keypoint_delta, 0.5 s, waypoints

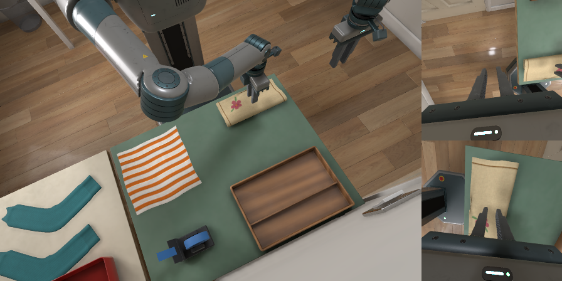R 66 865 532, 0 100 0, 41 0 -91, 22. L 352 744 578, 0 100 0, -91 0 -41, 26. Base. Camera 1702, -10 92 38, 99 11 0

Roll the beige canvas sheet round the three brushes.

R513531472 L500500500500500500500500500 B500500500
